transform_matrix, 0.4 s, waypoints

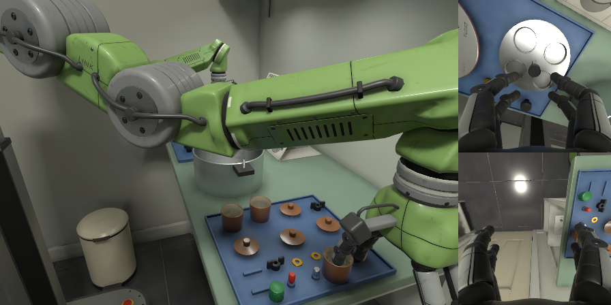R 556 -593 166, 0 0 -100, 0 100 0, 126, tips 18 -74 147, 18 74 147, -18 74 147, -18 -74 147. L 600 304 128, 0 0 -100, 36 -93 0, 50, tips 18 33 147, 18 -33 147, -18 -33 147, -18 33 147. Base. Camera 298 -759 465, 28 87 -41, 95 -31 -1
right matrix: -1.000 0.000 -0.002 0.556 0.000 1.000 0.002 -0.593 0.002 0.002 -1.000 0.166; gripper: 0.126; thumb: 0.018 -0.074 0.147; index: 0.018 0.074 0.147; middle: -0.018 0.074 0.147; ring: -0.018 -0.074 0.147
left matrix: 0.932 0.363 -0.005 0.600 0.363 -0.932 0.000 0.304 -0.004 -0.002 -1.000 0.128; gripper: 0.050; thumb: 0.018 0.033 0.147; index: 0.018 -0.033 0.147; middle: -0.018 -0.033 0.147; ring: -0.018 0.033 0.147
base: 0.000 0.000 0.000

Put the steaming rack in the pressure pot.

right matrix: -1.000 0.000 -0.001 0.556 0.000 1.000 0.001 -0.593 0.001 0.001 -1.000 0.166
left matrix: 0.932 0.363 -0.006 0.600 0.363 -0.932 0.000 0.305 -0.005 -0.002 -1.000 0.124; gripper: 0.043; thumb: 0.018 0.028 0.147; index: 0.018 -0.028 0.147; middle: -0.018 -0.028 0.147; ring: -0.018 0.028 0.147
